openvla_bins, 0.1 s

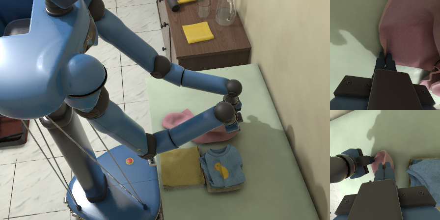R 289 63 1446, 34 24 91, 20 92 -32, 6. L 291 41 1628, 3 59 81, -94 28 -17, 7. Base. Camera 2172, -5 -58 -81

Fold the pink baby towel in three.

128 128 128 128 128 128 19 127 129 128 128 128 128 15 128 128 128
